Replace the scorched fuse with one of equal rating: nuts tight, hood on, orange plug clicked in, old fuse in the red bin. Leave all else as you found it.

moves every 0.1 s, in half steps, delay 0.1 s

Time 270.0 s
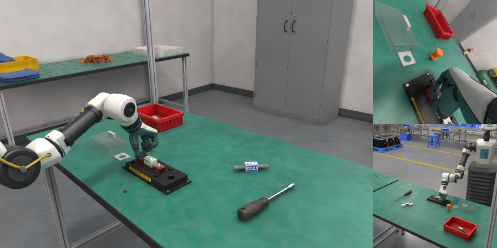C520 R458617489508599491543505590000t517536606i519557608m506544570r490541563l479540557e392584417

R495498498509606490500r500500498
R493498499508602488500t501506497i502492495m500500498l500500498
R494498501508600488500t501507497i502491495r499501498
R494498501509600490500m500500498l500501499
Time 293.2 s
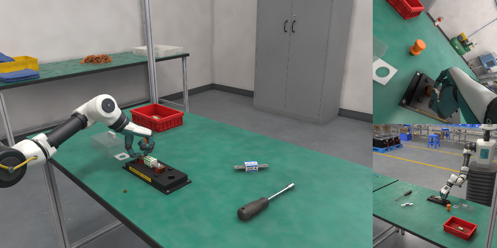C520 R458618489513598486575500566003t518534606i519561608m507543570r490541561l478540556e380586423

R499496503487396514500t500502500i499497499m500500504r500500504l500499503
R499498503487394516500t500504500i500495500l500500502
R497500503486392517500i500495500
R496498502490424513500t500499500i501496501
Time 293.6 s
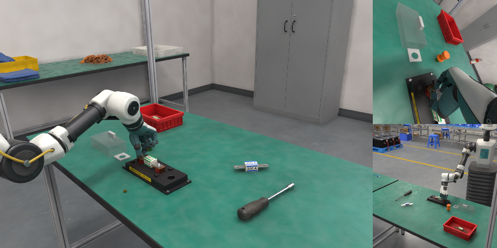C520 R458618490514598486505514599000t518535607i519557607m507543574r490541566l479539559e393582419

R497498499497468508500t500500499i500499500
Rt501505496i501496497m500500498r500500498l500500499
R497498497t501511494i501492494m500500497r500500497l501500497
R497498497500502500500t501512493i502490493m500500497
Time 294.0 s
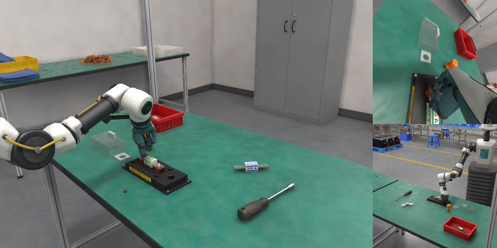C520 R458618490513598486481516597000t518535606i519556607m507543573r490541565l478539559e400575422

R497498497502534495500t501512494i502490494m500500497r500500497l501501497
R498498496508576488500t501513494i502489494m500500497r500500497
R496498495513600486500m500500497l500500498
R496498495515606485500m500500497r500500497l500500498
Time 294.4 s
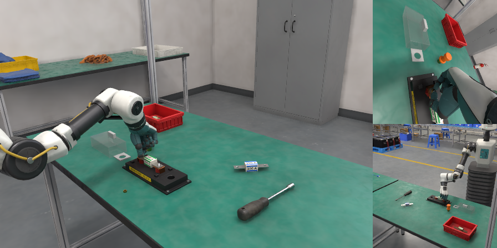C520 R458618490513598486517512598000t517536606i519556608m507543569r490541561l479540555e395580420

R496498495513604486500
R495498498513602484500i503487492m500500497r500501497l500501498
R495498498513600484500
R495498498511598485500m500500497l500501498
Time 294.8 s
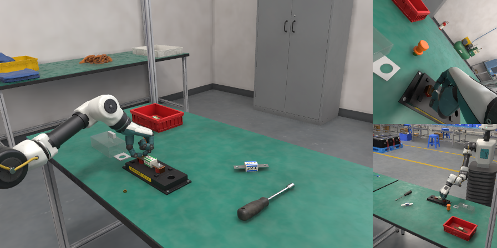C520 R458618489512598486581498558000t516536606i518557609m507543566r490541558l479540553e381586422

R496500500511600485500t504511493m500501498r499501499
R494500501513600484500
R493500503512592486500t504509495i502491494r500501499l500501499
R495498504507558491500t501503499i500497499r501500500l500501500
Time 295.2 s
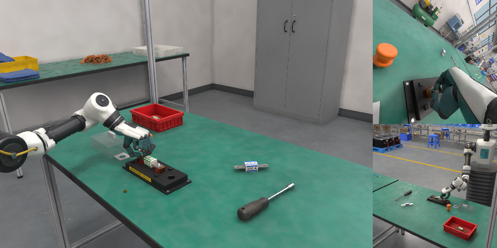C520 R457618488512598486598486489000t515536606i519556608m507544563r490542557l478541551e377581432

R495498504501514497500t500499500i500502500m500499501l500500501
R496498502496464506500t500497501i500504500r500499501l500499501
R498498501489424511500
R501494497488406512500t500498500i500503500
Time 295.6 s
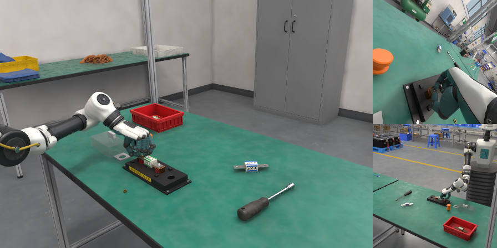C520 R457618489512598486599487493001t515535606i518559608m507543564r491541557l478541552e378578435

R501492497488404514500i499502500m500500501r500500501l501500501
R500494500487400514500m500500503r500500502l501499502
R501494502488402514500t501500500m500500506r500498503l501499504
R502496504488400514500t502500500i500500499m500500506r500499506
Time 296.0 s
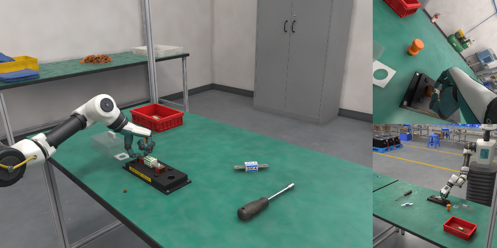C520 R457618489513598485579499562004t515533606i518561608m507543566r490541559l479540553e379586424

R500496504487394514500m499500506l500500503
R497496503486392517500t501505500i501495500m499501504r500501505l500499504
R499498503486394517500
R498498501491412515500i500495500
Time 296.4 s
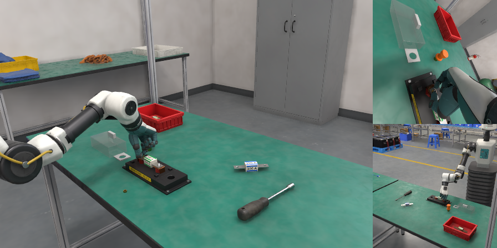C520 R458618490514598485512513598001t517535607i519558608m506543573r491540565l479539558e392582419

R498498501495454509500t500498499i500495500m500500501
R497498499500510500500t500500498i500498499
R497498497508562492500t501505496i501495497m500500498r499500498l500501498
R497498493512594488500t502511494i502492494m500500497r499500497l501500497
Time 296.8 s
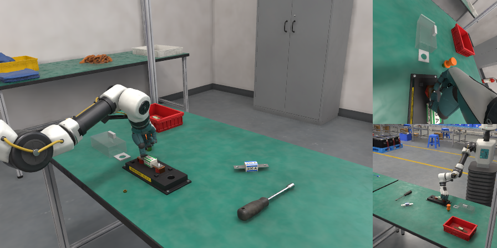C520 R458618490513598486494515599000t517534606i519555607m506543574r491541566l479539559e399576422

R497496493513604486500t502513493i502490494m500500497l501501497
R496498495513604484500i502488494m500500497r500500497l501501497
R494498496513604484500m500500497r500500497
R492498497513600486500m500500497l500500498
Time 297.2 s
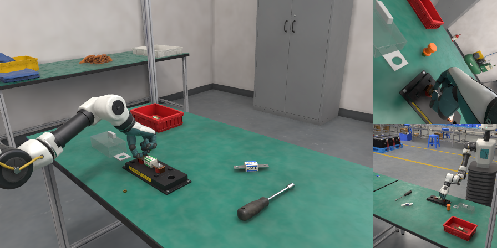C520 R458618489512598486565503576000t516536606i519556607m506544570r490541562l479540556e385586420

R493498499513600486500m500500497r500500497l500500498
R493498499511600485500
R492498501511598485500t505512494i501488492m500500497r500501497l500501498
R493500503513596484500t505511495
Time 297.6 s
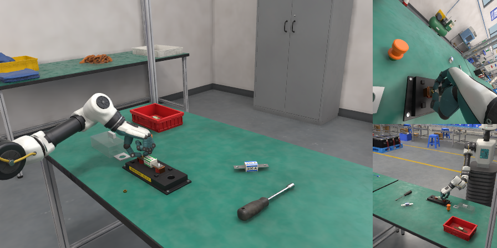C520 R457618488512598486599490512000t514536606i520556608m506544566r490540559l479540553e377583429

R493498505510570487500t503505498i500495497m500500499r500500499
Rt501499500i499501500m500500502r500499501l500499501
R498498505497478503500t502496501i500503501
R499496503489434511500i500504500r500500501
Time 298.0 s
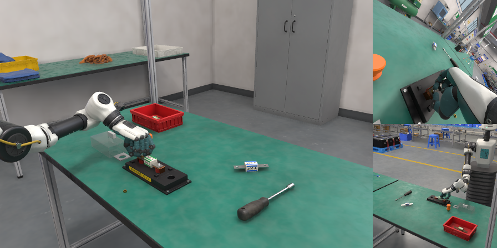C520 R457618489513598487596484476000t514536606i520557608m506544566r490540558l478540553e378576437

R498494496487412514500t500498500
R500492496488404514500t501500500i500503500m500500501r500500502l501500501
R502494499488402512500t502501500i499501500m500500504l500500503
R501494502488400512500t502500500m500500505r500499503l500500503
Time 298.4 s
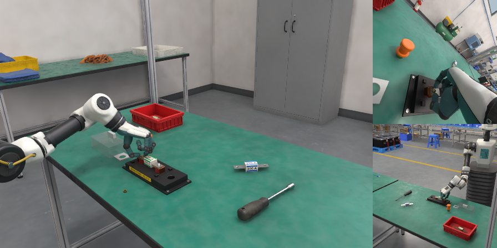C520 R457618489512598486591495541004t515533606i520561608m506544567r490540560l478540554e377585427

R499496503487400514500t502500500i499500499m500500505r500499503l500500503
R499498503487398516500r500500502
R500498504487394516500t501504500i500495500m500500502r500501504l501499503
R499498503486390517500
